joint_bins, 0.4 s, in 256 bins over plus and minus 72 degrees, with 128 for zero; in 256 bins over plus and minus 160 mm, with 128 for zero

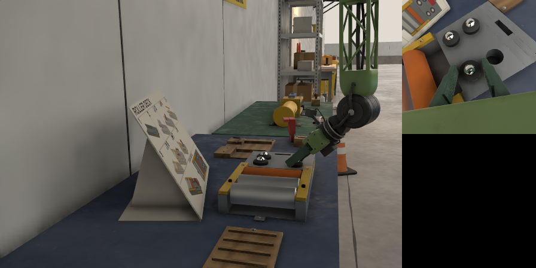R joints 3 45 138 161 50 -2, 771 18 55, 71 20 -68, 28 -96 0, 51. Torso joints 694. Base. Camera 4 896 384, 79 -57 -21, -59 -81 -3

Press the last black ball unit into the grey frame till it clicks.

129 126 128 126 126 130 125 128 128 128 128
